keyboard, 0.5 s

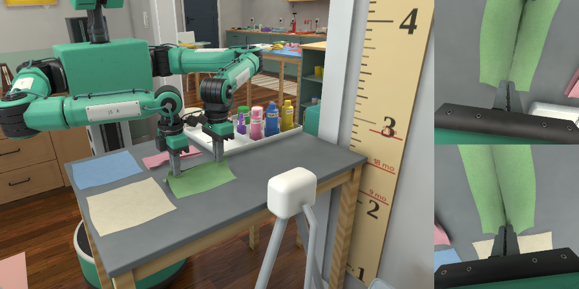R -140 433 792, -1 100 0, 51 1 -86, 2. L -16 432 862, -1 100 -1, -52 0 85, 3. Base. Camera 489, -2 41 91, 100 5 0

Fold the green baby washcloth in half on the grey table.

R> d11 r31 s18 x2 L> d11 r32 s18 z2
